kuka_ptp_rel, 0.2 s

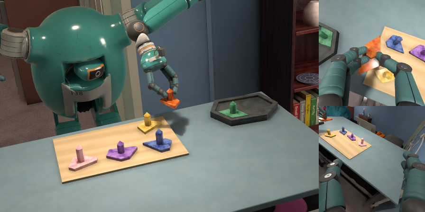R joints -65 55 89 143 160 -23 12, 347 -364 226, 84 44 -31, 53 -79 31, 126, tips 0 -75 146, 12 74 147, -12 74 147. L joints 149 74 -111 126 -110 75 13, 555 208 135, 62 19 -76, 30 -95 0, 13, tips 0 15 146, 12 -17 147, -12 -13 146. Torso joints 359. Base. Camera 2001 -224 799, -87 24 -43, 30 95 -9

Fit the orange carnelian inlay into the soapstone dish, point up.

R: PTP_REL {A1 0.01, A2 -0.03, A3 0.05, A4 -0.01, A5 0.03, A6 -0.04, A7 0.01}
L: PTP_REL {A1 -0.78, A2 14.59, A3 -2.34, A4 0.83, A5 -1.77, A6 -10.69, A7 -20.95}
L: GRIP(0.0)
